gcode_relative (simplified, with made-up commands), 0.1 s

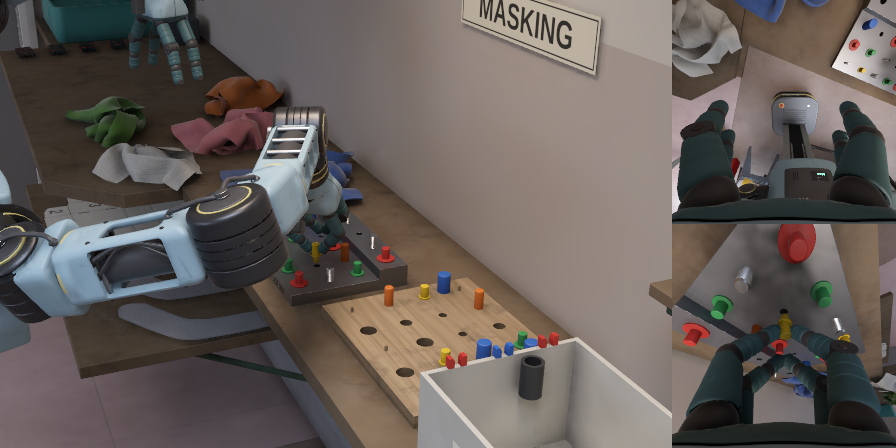R 537 -219 61, 36 25 -90, -57 82 0, 6, tips 19 -9 130, 19 13 131, -19 5 130, -19 -6 130. L 486 103 271, 0 0 -100, 0 -100 0, 112, tips 19 66 131, 19 -66 131, -19 -66 131, -19 66 131. Base. Camera -342 -1242 667, 61 68 -40, 75 -67 0

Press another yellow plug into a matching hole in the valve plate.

T1 G91 G1 X0.5 Y-0.3 Z-2.4 A0.0 B0.0 C0.0 S0.5
T1 M100 (thumb) -0.5 5.0 -3.3
T1 M100 (index) 0.0 -7.5 -6.4
T1 M100 (middle) 0.0 -7.4 -6.5
T1 M100 (ring) 0.0 7.2 -6.2
